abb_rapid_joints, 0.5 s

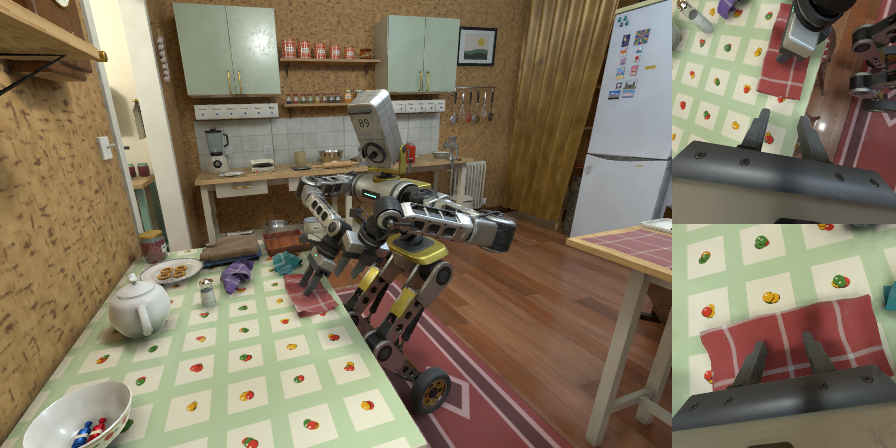R joints 98 -20 -108 72 -111 81 106, 466 151 774, 56 -10 -82, -18 -98 0, 51. L joints 76 83 -60 105 114 -80 -79, 420 333 891, 25 -49 -84, -93 11 -34, 40. Torso joints 237. Base. Camera 796 984 1268, -45 -84 -31, -87 48 -4
T_ROB_R: MoveAbsJ [98.2,-19.8,-107.7,71.9,-110.6,81.4,106.5], vmax, fine, tool0;
T_ROB_R: g_MoveTo 50.8;
T_ROB_L: MoveAbsJ [75.8,83.4,-60.2,104.8,114.0,-80.2,-78.9], vmax, fine, tool0;
T_ROB_L: g_MoveTo 39.8;
Set_torso [236.6];
Set_base [0.0,0.0,0.0];

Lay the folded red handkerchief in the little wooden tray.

T_ROB_R: MoveAbsJ [97.8,-20.3,-109.2,71.9,-110.7,80.1,107.5], vmax, fine, tool0;
T_ROB_R: g_MoveTo 40.7;
T_ROB_L: MoveAbsJ [75.6,83.5,-60.3,104.8,114.0,-79.9,-79.0], vmax, fine, tool0;
Set_torso [238.0];
Set_base [0.0,-0.1,0.0];
